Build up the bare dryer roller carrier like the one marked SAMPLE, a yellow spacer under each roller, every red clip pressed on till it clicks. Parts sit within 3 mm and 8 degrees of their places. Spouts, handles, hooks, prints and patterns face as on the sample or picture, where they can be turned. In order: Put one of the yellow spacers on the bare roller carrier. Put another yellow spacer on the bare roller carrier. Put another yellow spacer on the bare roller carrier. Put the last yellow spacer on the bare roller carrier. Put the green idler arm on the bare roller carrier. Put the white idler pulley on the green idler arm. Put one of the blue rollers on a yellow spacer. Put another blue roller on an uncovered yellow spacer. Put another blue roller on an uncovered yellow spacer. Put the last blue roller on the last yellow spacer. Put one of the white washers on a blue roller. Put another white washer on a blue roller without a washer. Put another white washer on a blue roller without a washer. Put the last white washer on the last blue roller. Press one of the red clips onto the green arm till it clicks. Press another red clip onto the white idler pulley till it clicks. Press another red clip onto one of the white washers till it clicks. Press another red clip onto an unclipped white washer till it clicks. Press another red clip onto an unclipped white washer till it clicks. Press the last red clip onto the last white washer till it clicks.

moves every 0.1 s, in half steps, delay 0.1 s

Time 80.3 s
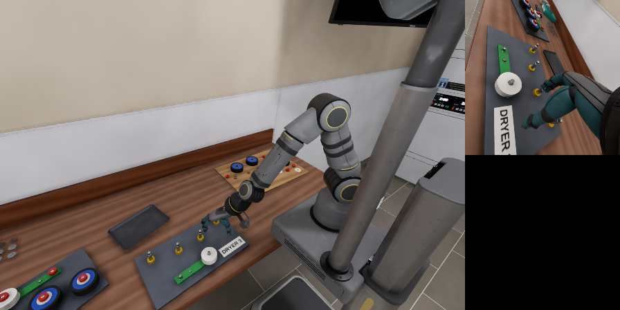C531 R492655383500600500401500516077t513495605i518584605m504584606e566547390

R560504631500522500500
R560504631500522500500
R560504629500524500500
R560502629500524500500t499500500
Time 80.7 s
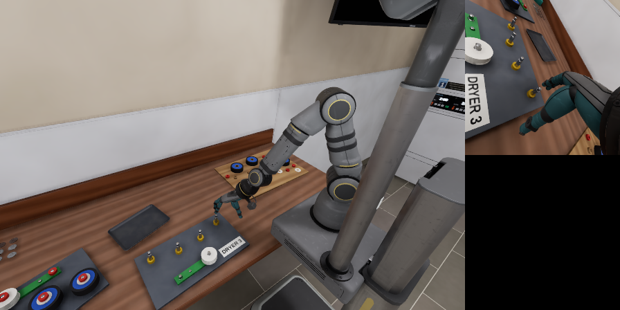C531 R501655405500600500404500528081t513489603i518587605m504590606e572545397

R560502629500526500500
R562502628500526500500
R562502628500528500500
R564502628500528500500
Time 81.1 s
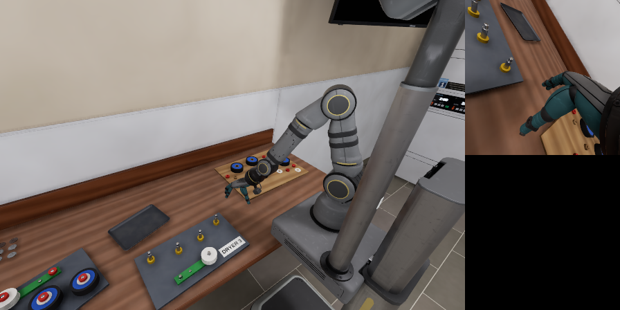C531 R511656426500600499409500542081t513489603i518587605m504590606e577544404

R566502628502526498500
R568502628502526498500
R568502628502526500500
R568502626500526500500
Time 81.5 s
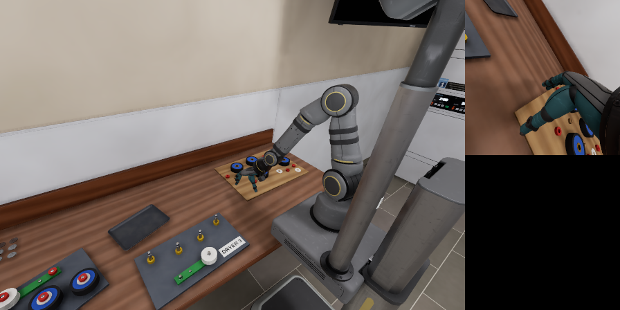C531 R521656448500600500417500555081t513489603i518587605m504590606e582545411

R568502626500524500500
R568502624500522500500
R570502624500520500500
R568504622502518500500
